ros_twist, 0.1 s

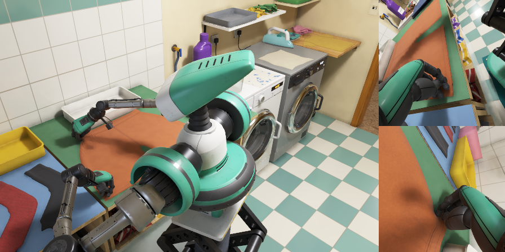R 744 -97 886, 43 -10 -90, 34 94 6, 0, tips 13 58 116, 21 50 124, 2 50 124, -12 47 122, -28 49 109. L 380 128 886, 5 -3 -100, 1 100 -3, 0, tips 15 -70 113, 24 -50 121, 5 -38 121, -12 -48 122, -27 -49 109. Base. Camera -334 727 1791, 41 -72 -55, -87 -49 0

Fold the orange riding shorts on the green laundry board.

right_twist: {linear: {x: 0.000, y: 0.000, z: 0.030}, angular: {x: 0.00, y: 0.00, z: 0.00}}
right_gripper: {position: 0.000}
right_thumb: {thumb_x: -0.020, thumb_y: -0.169, thumb_z: 0.109}
right_index: {index_x: 0.014, index_y: 0.146, index_z: 0.069}
right_middle: {middle_x: -0.005, middle_y: 0.112, middle_z: 0.040}
right_ring: {ring_x: -0.010, ring_y: 0.086, ring_z: 0.010}
right_little: {little_x: -0.030, little_y: 0.087, little_z: 0.020}
left_twist: {linear: {x: -0.002, y: 0.003, z: 0.021}, angular: {x: 0.00, y: 0.00, z: 0.00}}
left_gripper: {position: 0.000}
left_thumb: {thumb_x: -0.022, thumb_y: 0.186, thumb_z: 0.124}
left_index: {index_x: 0.004, index_y: -0.113, index_z: 0.053}
left_middle: {middle_x: -0.008, middle_y: -0.116, middle_z: 0.046}
left_ring: {ring_x: -0.010, ring_y: -0.101, ring_z: 0.020}
left_little: {little_x: -0.030, little_y: -0.090, little_z: 0.020}
cmd_vel: {linear: {x: 0.000, y: 0.000}, angular: {z: 0.00}}
